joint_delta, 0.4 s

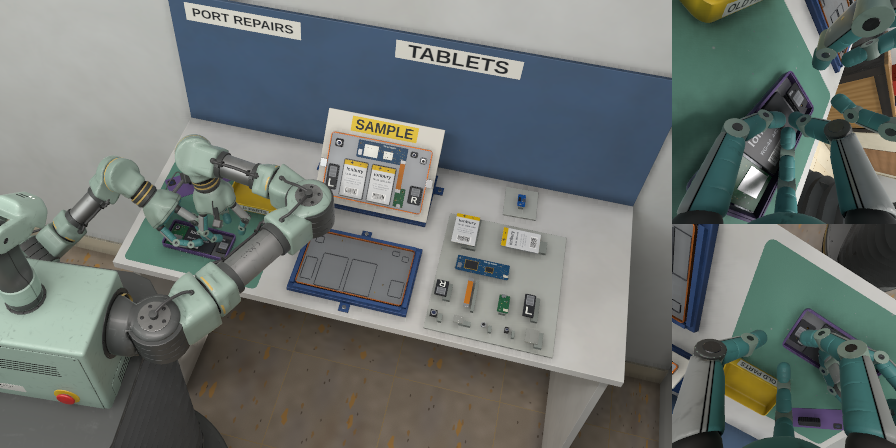R joints 95 41 -92 116 137 -126 37, 433 -221 72, -2 -20 -98, 13 97 -21, 44, tips 0 -30 146, 25 15 146, -26 15 147. L joints 42 2 -39 95 -141 105 -75, 434 -149 20, -17 -78 -60, -14 -58 80, 8, tips 0 15 147, 10 -1 144, -11 -1 144. Torso joints 256. Base. Camera -601 -634 1499, 60 10 -79, 16 -99 0

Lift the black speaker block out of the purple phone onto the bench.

R478493490513472517521501t500500500i500500500m501500500 L495499498487501496493511t500500500i505490504m495490504 B500500500
